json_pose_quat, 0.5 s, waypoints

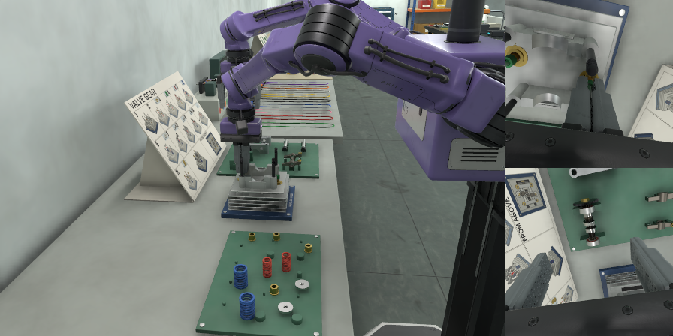R 552 -254 190, 0 0 -100, -100 3 0, 94. L 519 -18 88, 1 0 -100, 100 -3 1, 6. Base. Camera 380 941 496, 11 -91 -39, -99 -11 -3
{"right": {"position": [0.552, -0.254, 0.190], "rotation": [0.001, -0.695, 0.719, -0.001], "gripper": 0.094}, "left": {"position": [0.519, -0.018, 0.088], "rotation": [0.005, 0.719, 0.695, 0.006], "gripper": 0.006}, "base": [0.000, 0.000, 0.000]}

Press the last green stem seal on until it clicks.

{"right": {"position": [0.555, -0.255, 0.189], "rotation": [0.001, -0.695, 0.719, 0.000]}, "left": {"position": [0.519, -0.018, 0.085], "rotation": [0.001, 0.716, 0.698, 0.003], "gripper": 0.015}, "base": [0.000, 0.000, 0.001]}
